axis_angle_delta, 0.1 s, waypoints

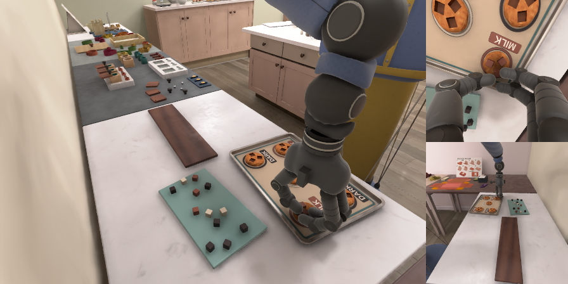R 820 68 806, 0 1 -100, 11 99 0, 3, tips 0 -14 159, 15 14 161, -15 9 159. Camera 1164 145 1219, -60 -55 -58, -66 75 -5

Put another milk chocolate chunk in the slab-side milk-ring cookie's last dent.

position: 0.0 0.0 -0.5; rotation: 0.04 -0.34 0.94 0.3; gripper: 0.0; thumb: 0.0 0.3 -0.2; index: 0.0 -0.4 -0.1; middle: 0.0 0.0 0.0
